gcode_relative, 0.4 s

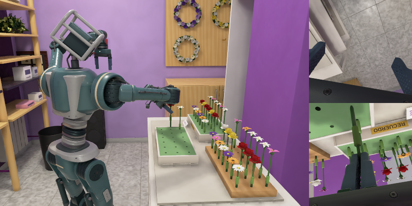R 546 -256 185, 42 -57 -70, 81 59 0, 4. L 374 164 464, 0 0 -100, 0 100 0, 110. Base. Camera -700 -972 639, 80 54 -26, 56 -83 0

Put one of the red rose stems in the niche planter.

T1 G91 G1 X0.3 Y-0.5 Z-22.9 A0.0 B0.0 C0.0 S0.5
